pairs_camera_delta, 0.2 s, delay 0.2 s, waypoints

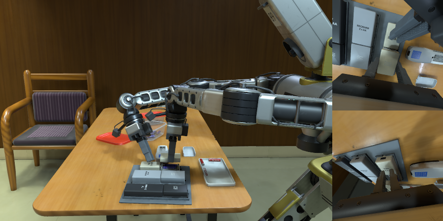R -56 161 1010, 41 89 -18, 21 10 97, 12. L 17 150 996, -10 97 24, 4 -23 97, 45. Base. Camera 438, 0 -97 -23

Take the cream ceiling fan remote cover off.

R: position x=+41 y=-14 z=-44 rotation rx=+15.0 ry=-7.4 rz=+16.8 grip=+1 | L: position x=+50 y=+9 z=-102 grip=-10 | base forward=+0 left=+0 turn_left=+0.0
